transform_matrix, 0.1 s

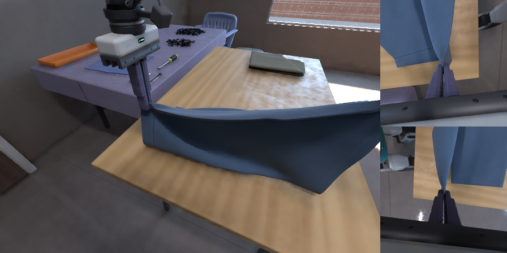R 388 -231 257, 1 0 -100, 98 -22 1, 4. L 474 197 150, 0 0 -100, -98 22 0, 4. Base. Head 11 42. Camera 152 16 388, 73 14 -67, 19 -98 0
right matrix: 0.218 0.976 0.014 0.388 0.976 -0.218 -0.003 -0.231 0.000 0.014 -1.000 0.257; gripper: 0.004
left matrix: -0.216 -0.976 0.002 0.474 -0.976 0.216 -0.004 0.197 0.003 -0.003 -1.000 0.150; gripper: 0.004
base: 0.000 0.000 0.000
head: 0.196 0.737

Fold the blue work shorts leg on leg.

right matrix: 0.227 0.974 0.012 0.370 0.974 -0.227 -0.003 -0.233 0.000 0.013 -1.000 0.257; gripper: 0.006
left matrix: -0.225 -0.974 -0.002 0.459 -0.974 0.225 0.000 0.194 0.000 0.002 -1.000 0.151; gripper: 0.000
base: 0.014 0.000 0.006
